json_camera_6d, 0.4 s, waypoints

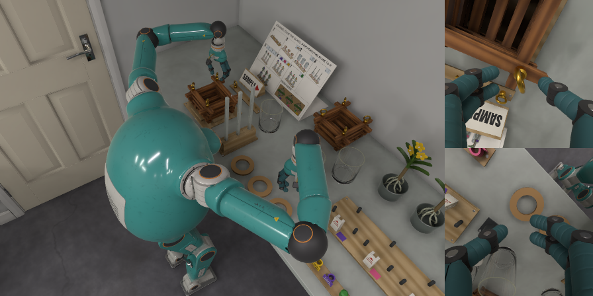R 237 132 1146, -1 64 77, -97 -18 14, 25, tips 0 -22 146, 12 21 147, -12 20 146. L -22 -350 1619, -2 63 77, -81 -46 36, 46, tips 0 32 146, 12 -31 147, -12 -31 146. Base. Camera 1178, 1 -63 -78
{"right": {"position": [0.237, 0.132, 1.146], "rotation": [-0.228, 0.748, -0.623, -0.974, -0.181, 0.139], "gripper": 0.025, "thumb": [0.000, -0.022, 0.146], "index": [0.012, 0.021, 0.147], "middle": [-0.012, 0.020, 0.146]}, "left": {"position": [-0.022, -0.350, 1.619], "rotation": [-0.586, 0.622, -0.519, -0.810, -0.463, 0.360], "gripper": 0.046, "thumb": [0.000, 0.032, 0.146], "index": [0.012, -0.031, 0.147], "middle": [-0.012, -0.031, 0.146]}, "base": [0.000, 0.000, 0.000]}

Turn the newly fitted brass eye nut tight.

{"right": {"position": [0.237, 0.132, 1.146], "rotation": [-0.228, 0.748, -0.623, -0.974, -0.181, 0.139], "gripper": 0.025, "thumb": [0.000, -0.021, 0.146], "index": [0.012, 0.021, 0.147], "middle": [-0.012, 0.021, 0.146]}, "left": {"position": [-0.022, -0.350, 1.619], "rotation": [-0.590, 0.620, -0.518, -0.807, -0.466, 0.361], "gripper": 0.017, "thumb": [0.000, 0.011, 0.143], "index": [0.012, -0.012, 0.143], "middle": [-0.012, -0.031, 0.146]}, "base": [0.000, 0.000, 0.000]}
